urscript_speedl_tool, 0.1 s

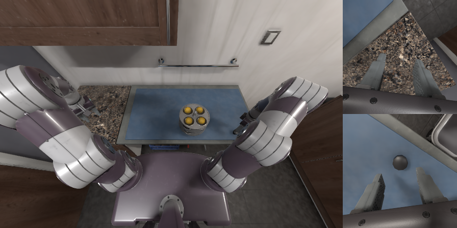R 457 682 333, -1 100 1, -74 0 -67, 57. L -426 526 322, -5 100 7, -75 0 -67, 50. Base. Head 0 57. Camera 1659, 0 84 54, 100 0 0

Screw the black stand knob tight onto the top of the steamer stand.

speedl(in_tool([0.002, -0.005, 0.000, 0.00, 0.00, 0.00]), a=5) # right
rq_move(101) # right
speedl(in_tool([0.000, 0.000, 0.000, 0.00, 0.00, 0.00]), a=5) # left
rq_move(121) # left
set_base([0.000, 0.000, 0.00])
set_head([0.00, 0.00])
